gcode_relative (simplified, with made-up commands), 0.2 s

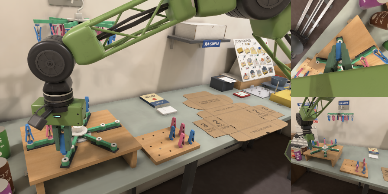R 988 285 140, 0 0 -100, 99 16 0, 12. Base. Camera 752 712 497, 8 -92 -40, -99 -11 7

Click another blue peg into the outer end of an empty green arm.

G91 G1 X0.5 Y-1.0 Z-8.5 A0.0 B0.0 C0.0 S0.0
